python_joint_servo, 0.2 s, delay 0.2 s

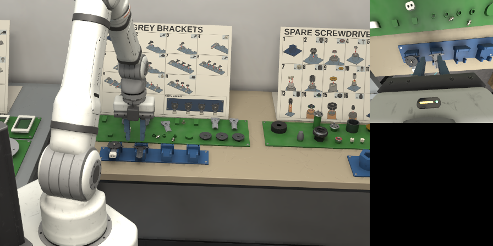R joints -30 27 123 0 30 -12, 436 220 64, 1 0 -100, 68 -74 0, 30. Torso joints 480. Base. Camera -545 -913 1024, 62 59 -52, 70 -71 2
arm.servo_j([-0.530, 0.464, 2.142, -0.005, 0.530, -0.209])
arm.gripper.move(0.030)
torso.move(0.480)
base.move(0.000, 0.000, 0.000)

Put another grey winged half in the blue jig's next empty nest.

arm.servo_j([-0.604, 0.566, 1.934, -0.002, 0.634, -0.138])
